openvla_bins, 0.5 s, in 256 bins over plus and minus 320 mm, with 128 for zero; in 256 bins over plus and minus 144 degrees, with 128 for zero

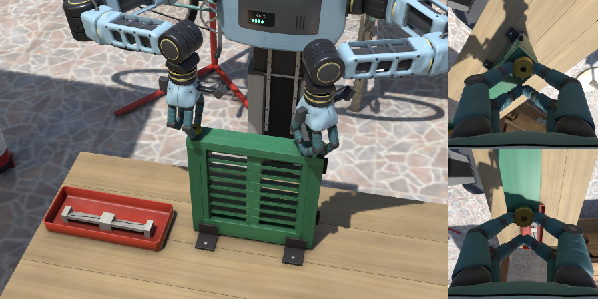R -83 -52 1332, 1 72 69, -27 67 -69, 22, tips 19 -18 130, 19 20 131, -19 5 126, -19 -4 126. L 186 -4 1277, 1 72 69, 51 59 -62, 22, tips 18 19 130, 19 -19 131, -19 -5 126, -19 5 126. Base. Camera 1987, -2 -72 -69

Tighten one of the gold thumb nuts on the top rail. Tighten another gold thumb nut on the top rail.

134 125 131 129 166 165 16 128 128 128 128 128 128 128 128 128 128 128 128 130 123 133 129 169 168 16 128 128 128 128 128 128 128 128 128 128 128 128 128 128 128
